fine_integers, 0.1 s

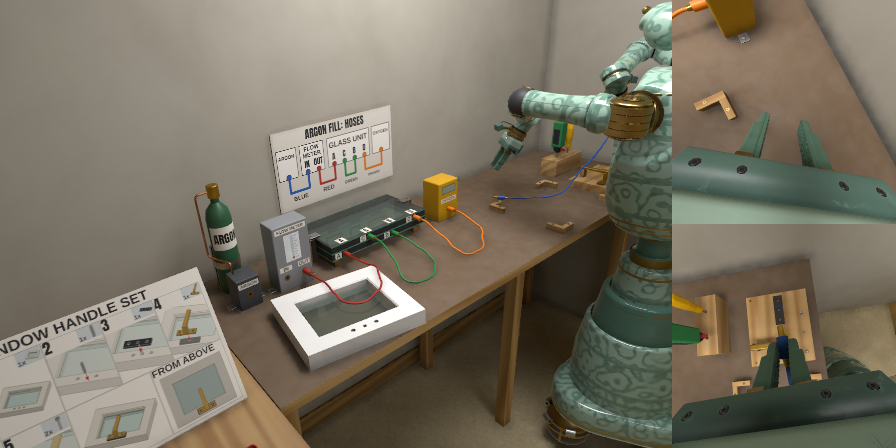R 281 -244 267, 4 -50 -87, -100 -9 1, 14. L 558 78 132, 32 38 -87, 78 -63 1, 38. Base. Camera -516 1544 749, 76 -49 -43, -58 -81 -9
28081,-24422,26723,20170,-18486,5319,1374,55806,7811,13214,-25657,-12230,-6921,3835,0,0,0

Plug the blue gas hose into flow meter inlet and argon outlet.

28174,-24257,26740,20151,-18464,5324,0,55890,7975,13151,-25683,-12242,-6903,3835,10,8,20
